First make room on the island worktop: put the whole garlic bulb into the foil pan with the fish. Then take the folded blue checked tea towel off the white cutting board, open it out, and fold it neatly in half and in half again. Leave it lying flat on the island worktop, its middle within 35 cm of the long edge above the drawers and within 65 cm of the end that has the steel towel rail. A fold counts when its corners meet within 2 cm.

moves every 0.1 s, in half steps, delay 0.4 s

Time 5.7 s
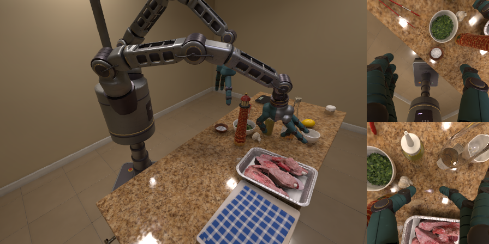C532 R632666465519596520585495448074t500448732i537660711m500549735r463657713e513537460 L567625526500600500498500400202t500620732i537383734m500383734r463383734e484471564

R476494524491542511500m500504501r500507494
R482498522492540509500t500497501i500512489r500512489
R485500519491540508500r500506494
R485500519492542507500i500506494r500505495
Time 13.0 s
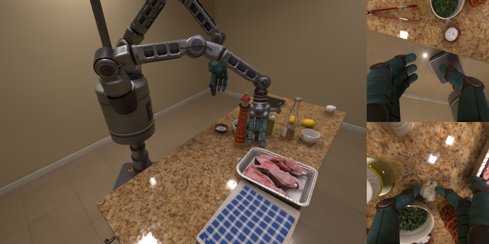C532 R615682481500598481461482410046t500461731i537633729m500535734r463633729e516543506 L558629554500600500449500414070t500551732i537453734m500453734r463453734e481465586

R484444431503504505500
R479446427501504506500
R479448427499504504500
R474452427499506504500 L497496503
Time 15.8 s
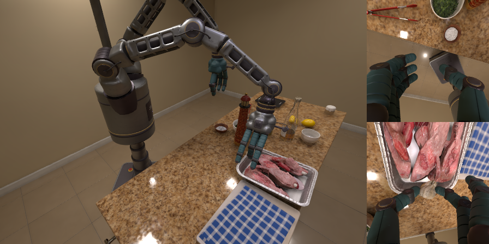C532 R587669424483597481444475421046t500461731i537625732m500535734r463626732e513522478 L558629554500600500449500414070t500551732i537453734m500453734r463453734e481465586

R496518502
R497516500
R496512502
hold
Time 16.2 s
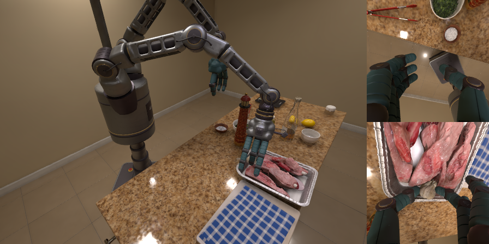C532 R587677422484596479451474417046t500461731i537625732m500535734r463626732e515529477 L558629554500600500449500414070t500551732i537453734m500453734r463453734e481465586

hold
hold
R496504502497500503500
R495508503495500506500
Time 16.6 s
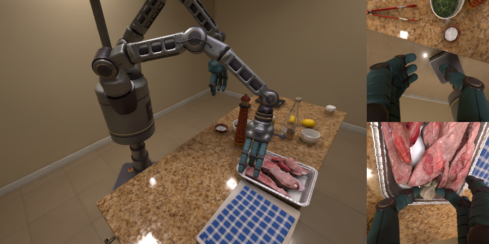C532 R588680422485596478451474417046t500461731i537625732m500535734r463626732e515531477 L558629554500600500449500414070t500551732i537453734m500453734r463453734e481465586

R495510506492502507500
R494508508493502505500
R492506507
R492504504499500502500
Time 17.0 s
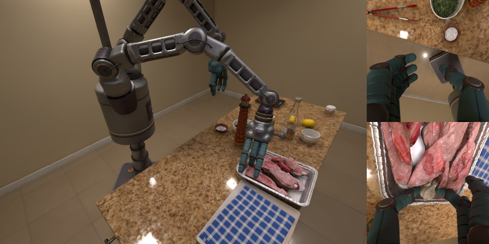C532 R588680422484596477452472417046t500461731i537625732m500535734r463626732e515532478 L557629554500600500449500414070t500551732i537453734m500453734r463453734e481465586

hold
hold
Rt500507499
Rt500503499i500509495m500493498r500509495
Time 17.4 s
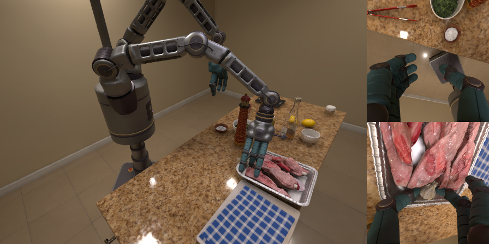C532 R588681422481595473452467418045t500461731i537625732m500535734r463626732e516536481 L558629554500600500449500414070t500551732i537453734m500453734r463453734e481465586

Rt500496501i500525486m500503500r500525486
Rt500492501i500527484m500509501r500527484
R492502504t500491501i500521486m500510501r500521486
Rt500491501i500518486m500510501r500518486
Rt500490501m500511501
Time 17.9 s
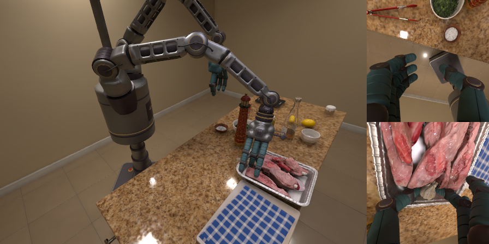C532 R588681422481594473452467418046t500461731i537630729m500535734r463630729e516537481 L558629554500600500449500414070t500551732i537453734m500453734r463453734e481465586

Rt500490502m500511502
Rt500490501m500511502
Rt500490501
Rt500489502m500510502
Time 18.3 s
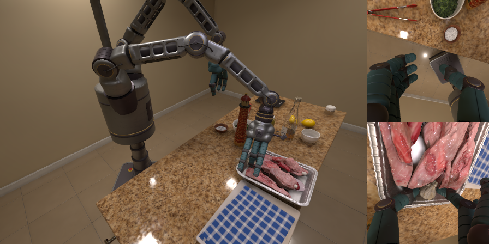C532 R588681422481594473452467419054t500458731i537660710m500540733r463660710e516537481 L558629554500600500449500414070t500551732i537453734m500453734r463453734e481465586

hold
R491502505t500490502m500508502
R491494505t500490502m500508502
R489482507t500490502
R487462510503500500500t500491502m500507502
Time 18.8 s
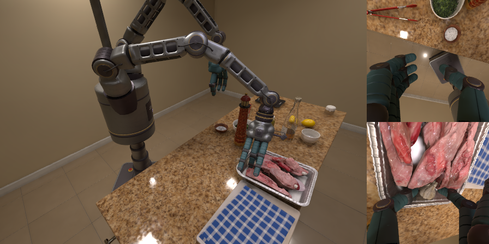C532 R588681422481594473452467419062t500455731i537664707m500545734r463664707e516537481 L558629554500600500449500414070t500551732i537453734m500453734r463453734e481465586

R487442510504502498500m500504501
R490428510505502497500t500498500m500495499
R494426508508504496500t500503499m500493498
R495442503507504498500t500507499
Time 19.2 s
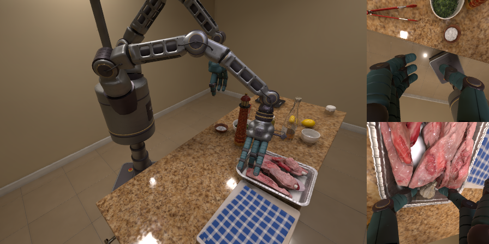C532 R587680422482594473452467419071t500449732i537664707m500549735r463664707e516535482 L558629554500600500449500414070t500551732i537453734m500453734r463453734e481465586

R496462502504502498500t500507499
R499480502
Rm500499500
hold
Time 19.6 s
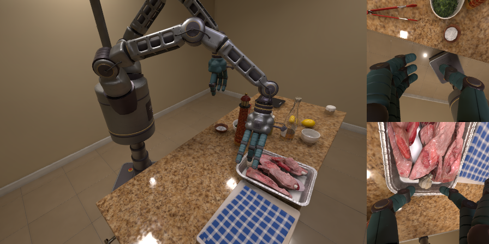C532 R586667424485596477449472419075t500445733i537664707m500548735r463664707e513521481 L557628554500600500449500414070t500551732i537453734m500453734r463453734e481465586

hold
Rt500501500 Lt500503501i500493502m500496501r500493502
Lt500514505i500470504m500480505r500470504
Lt500542506i500428498m500463504r500428498
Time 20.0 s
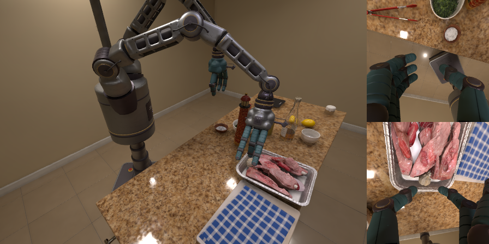C532 R586662424486597479448474419066t500451732i537664707m500546734r463664707e512516480 L558629554500600500449500414070t500551732i537453734m500453734r463453734e481465586

Lt500556502i500406480m500444500r500406480
Lt500553496i500419470r500419470
Li500461479m500468495r500461479
Li500482487r500482487
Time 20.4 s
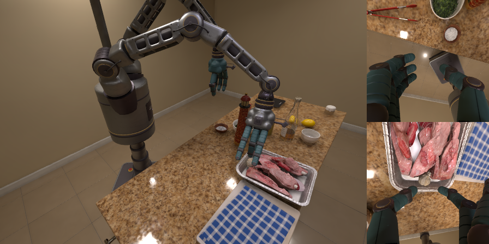C532 R586662424485597479448474419065t500452732i537664707m500545734r463664707e512517480 L558629554500600500449500414080t500555733i537443737m500447736r463443737e481465586

Li500490492m500492498r500490492
Lt500505498
Lt500503499
R494496498502498501500t500494500m500506501 L496498502t500491499m500506500
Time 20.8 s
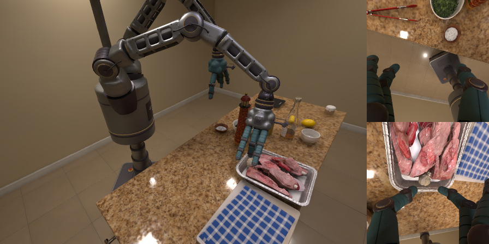C532 R586662424485597479448474419065t500452732i537664707m500545734r463664707e512517480 L558629554500600500449500414193t500612734i537345714m500391736r463345714e481465586

R487494487503492500500t500489500m500511501 L494500498t500487500m500512500
R475492470504482501500t500484500m500516500 L488502490500502500500m500512500
R460490450507472503500t500482500m500518500 L480506484500504500500t500492500m500511500
R446488433512460504500t500481500m500518500 L473508479500506500500t500494500m500511500
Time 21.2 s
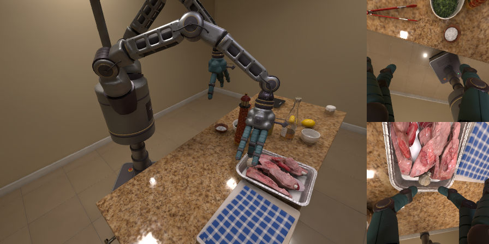C532 R586662424485597479448474419065t500452732i537664707m500545734r463664707e512517480 L558629554500600500449500414202t500619732i537335706m500383735r463335706e481465586

R437486419515452504500t500482500m500517500 L472510475500506500500t500494500m500511500
R434484413515450504500 L470510471498506499500t500494500m500511500
R432486412515450504500 L469512472498504499500t500493500m500511500
R432486412513448503500 L469514475500504500500t500493500m500511500
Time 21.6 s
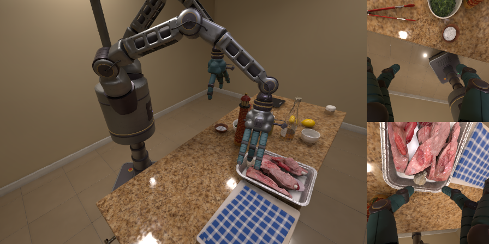C532 R581662418486597480460476412094t500438732i537664707m500560735r463664707e510512475 L556630552500600500448500415180t500606732i537335706m500397735r463335706e481465585

R432484412513446503500 L470514473500506500500t500492499m500511500
R434486413510444503500 L470512473500506500500t500492499m500511500e508510486
R435488415510442503500 L470512473500506500500t500492499m500511500
R440492421510440503500 L470512473499506502500t500491500m500512500
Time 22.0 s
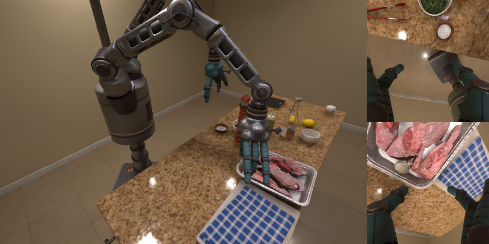C532 R568660400490598485497485401127t500421732i537664707m500576735r463664707e502502456 L550633545500600500444500417159t500598733i537335706m500411735r463335706e480464582

R446494426512438502500 L471512472497506500500t500491500m500512500
R453500437509436502500 L471512472498506499500t500490500m500512500
R461504446507436501500 L470512473500506500500t500490500m500512500
R471506456506436499500 L469512475500506500500t500490500m500512500
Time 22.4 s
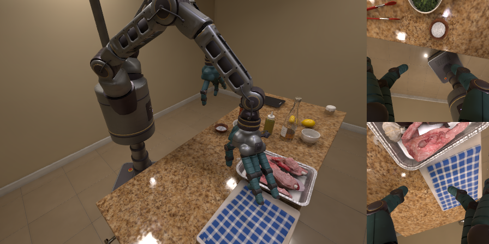C532 R555658382493599490541493409128t500420732i537664707m500577735r463664707e490497436 L544636539500600501441501420136t500589732i537335706m500425735r463335706e480465578

R476510463504436501500 L470512473499506502500t500490500m500512500
R481514469504434501500 L470512473499506502500t500491500m500512500
R486516476503434500500 L470512473t500489500m500512500
R488516477503436500500 L470512473498506499500t500488500m500512500
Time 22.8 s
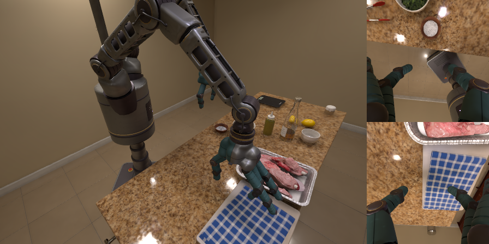C532 R545659367496600495580500440128t500420732i537664707m500577735r463664707e479497419 L538640533500600501437501422111t500578732i537335706m500439735r463335706e479465573

R489516478503436500500 L470512473498506499500t500488500m500506500
R489514478503436497500 L469512472499506502500t500488500m500505500
R489516478503436497500 L469512472499506502500t500488500
R488516480501440498500 L472512475500506500500t500488500
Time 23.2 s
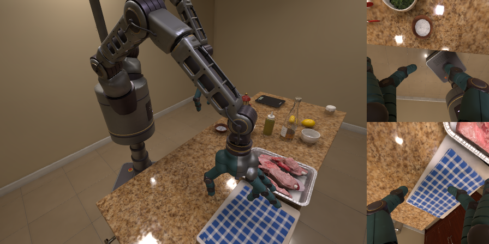C532 R542663360497600497599502487128t500420732i537664707m500577735r463664707e472502409 L532643526500600501434500425086t500568732i537335706m500454735r463335706e479466568

R491514482501446498500 L476510478498504499500t500488500
R493506487500458497500 L480506484t500498499i500501501m500504499r500501501
R493502492500474497500 L485502490499502502500t500494498i500506505m500513496r500505505
R497498497500488497500 L490500497t500496500i500501500m500499500r500501500
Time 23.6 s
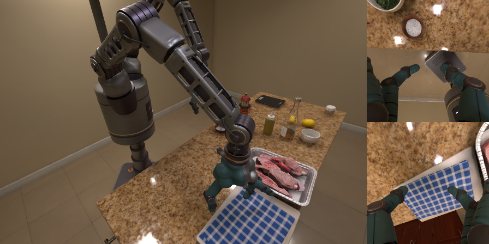C532 R540667355499600499593502537128t500420732i537664707m500577735r463664707e467508402 L526646520500600500430500428064t500554732i537335706m500461735r463335706e478466563

Lt500495499i500502501m500503499r500501501
Lt500500501i500496497m500493502r500497497
Lt500499501r500494494
R497496503 Lr500496496
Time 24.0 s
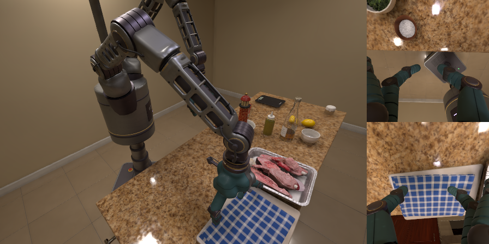C532 R539670351500600500576500565128t500420732i537664707m500577735r463664707e464512397 L522648516500600500429500430050t500545731i537337708m500467734r463336707e478467558

Lr500494495
Lt500499500m500499500r500496496
Lr500495496
L496498505r500499499
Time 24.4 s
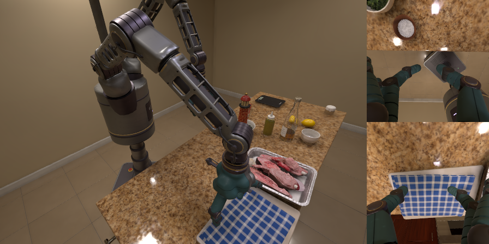C532 R539670351500600500575500566128t500420732i537664707m500577735r463664707e464512397 L522649515500600500429500430049t500542732i537335706m500465734r463340710e478467559

hold
L497496503
hold
hold
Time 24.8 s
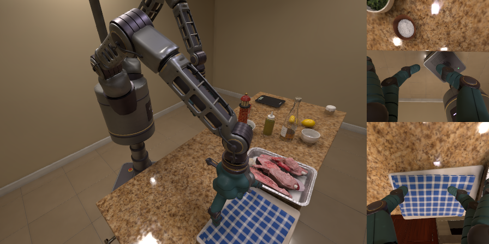C532 R538670351500600500575500566128t500420732i537664707m500577735r463664707e464512397 L522649515500600500429500430050t500541732i537336707m500463734r463337707e478467559

R499504502
R499516504
R499534504
R502544504
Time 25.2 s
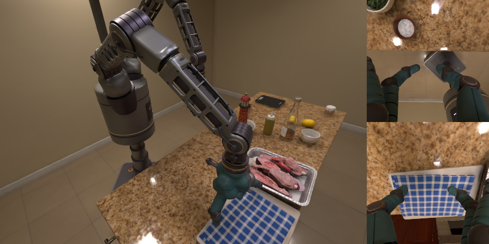C532 R538670351500600500575500566128t500420732i537664707m500577735r463664707e464512397 L521649516500600500429500430050t500541732i537336707m500463734r463336707e478467559

R500540503
R499530504
R497518503
R496512505
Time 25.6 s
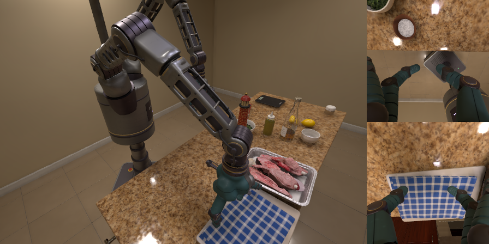C532 R539674351500600500575500566128t500420732i537664707m500577735r463664707e465515396 L521649516500600500429500430050t500541732i537336707m500463734r463336707e478467559

R496510502m500502500
R496510502
hold
Rt500499500
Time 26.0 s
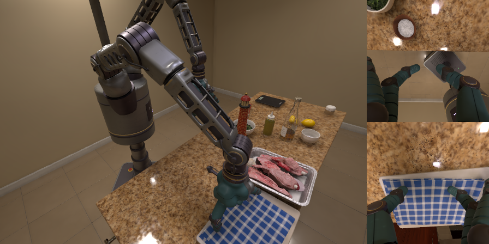C532 R539681351500600501575500566128t500420732i537664707m500576734r463664707e467520396 L521649516500600500429500430050t500541732i537336707m500463734r463336707e478467559

R496510505t500497500m500503501
R488508511m500504501 L498498499
R479508519t500496500m500505501 L498498493
R472508529m500506501 L494500485498502499500
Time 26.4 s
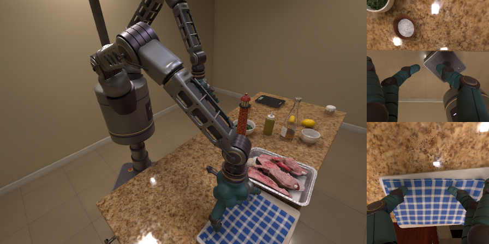C532 R539682351500600500575500566129t500420732i537664707m500577734r463664707e467521396 L521649516500600500429500430050t500541732i537336707m500463734r463336707e478467559

R464506535 L490500477
R461506538t500496500 L488502470500500497500
R464506535t500495500m500506500 L488502464
R468510531 L487502462498500499500
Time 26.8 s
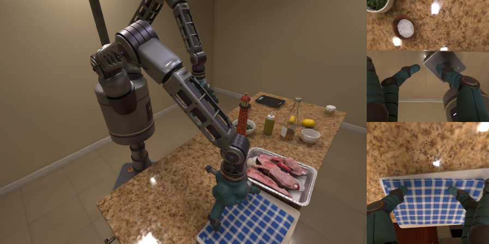C532 R538682352501600500575499566130t500419732i537664707m500577734r463664707e466519396 L521649515499600500429500430050t500541732i537336707m500463734r463336707e478467558

R470518527 L490502461
R467524528 L492502462497500497500
R460528527t500495499m500506500 L489504463
R443526536 L487504462
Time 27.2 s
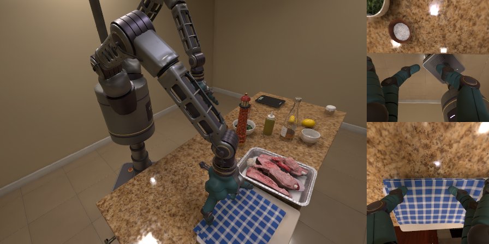C532 R532681359502600499575499566132t500419732i537664707m500579735r463664707e464512397 L520650508501600500428500430050t500541732i537336707m500463734r463336707e477468553

R428520545t500501500m500499502 L489502460e500512477
R423504551498498506500t500505501i500499501m500495501r500499501 L489500463497502497500e502512478
R416502553t500509501i500494505m500488501r500494505 L488502467
R410504551t500513501i500490508m500480501r500490508 L486502463497500497500
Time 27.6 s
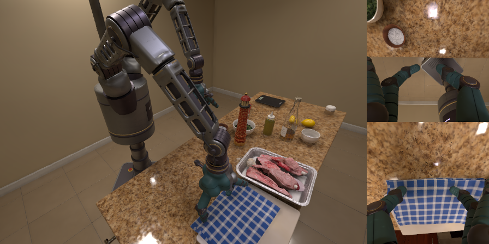C532 R527683363503600501575497566141t500415732i537664707m500585733r463664707e461509396 L518651500501600499429500430050t500541732i537336707m500463734r463336707e476470547

R407506546t500518500i500490508m500472499r500490508 L486502460
R405506539t500514500i500490508m500478499r500490508 L489502460
R404506536502498504500i500490507m500489500r500490507 L489504463497500497500
R404506533t500506500i500489507m500497500r500489507 L490504464
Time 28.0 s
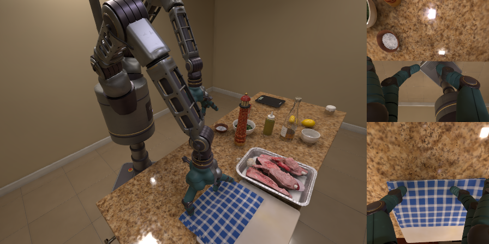C532 R512685373502600499575499567136t500418732i537663708m500583735r463663708e460501399 L516652492502600498428500431050t500541732i537336707m500463734r463336707e475471542

R401506531t500509500i500489507m500495500r500489507 L490502464
R399506527503500503500i500489507m500496500r500489507 L487502462
R400506525i500489506m500497500r500489506 L486502463497500497500
R400506525503498503500t500503501i500497501m500498501r500497501 L489502463
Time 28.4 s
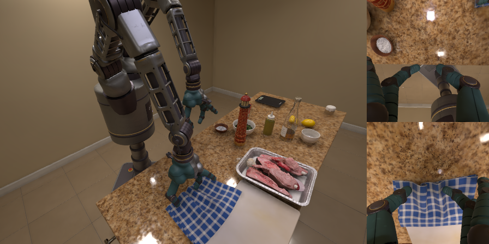C532 R494685380502600498574500567096t500434732i537650718m500559734r463650718e456494402 L513654483503600498428500430050t500541732i537336707m500463734r463336707e473473535

R400506525i500506496r500506496 L489502463
R402506526i500513493r500513493 L487504462498502499500
R402506526i500514492r500514492 L487502462497502497500
R400508525502500504500t500499500i500512492r500512492 L487502462
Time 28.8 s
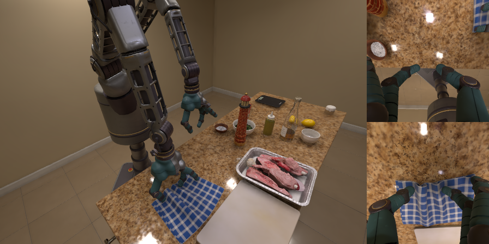C532 R475685385502600499574500568085t500444731i537636727m500557733r463636727e451489402 L512655474504600497429500430050t500541732i537336707m500463734r463336707e471476530

R397508525502498504500i500509493r500509493 L488502464
R397508525i500507494r500507494 L489502463497500497500e498518480
R400508525t500499501i500506496r500506496 L489502463e498516480
R406508524500500503500i500505497r500505497 L488502467
